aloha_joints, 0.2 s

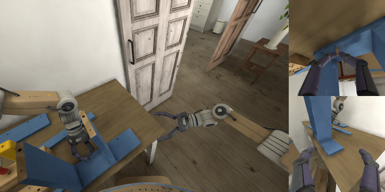R joints 35 31 -50 66 -58 34 99, 372 -82 131, 0 97 -24, 100 0 0, 124, tips 0 -71 146, 0 70 147. L joints 78 30 -120 80 -66 21 -125, 258 280 47, -49 -9 -87, 11 -99 4, 3, tips 0 13 145, 0 -7 147. Torso joints 603. Base. Camera 96 -3 671, 66 -2 -75, -4 -100 0
[1.353, 0.520, -2.102, 1.403, -1.160, 0.369, -2.176, 0.03, 0.000, 0.013, 0.145, 0.000, -0.007, 0.147, 0.602, 0.546, -0.875, 1.147, -1.013, 0.600, 1.723, 0.98, 0.000, -0.071, 0.146, 0.000, 0.070, 0.147, 0.603, 0.000, 0.000, 0.000]

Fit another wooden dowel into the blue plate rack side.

[1.349, 0.522, -2.102, 1.404, -1.152, 0.360, -2.175, 0.00, 0.000, 0.007, 0.143, 0.000, 0.004, 0.141, 0.603, 0.545, -0.875, 1.146, -1.013, 0.600, 1.723, 0.98, 0.000, -0.071, 0.146, 0.000, 0.070, 0.147, 0.603, 0.000, 0.000, -0.001]
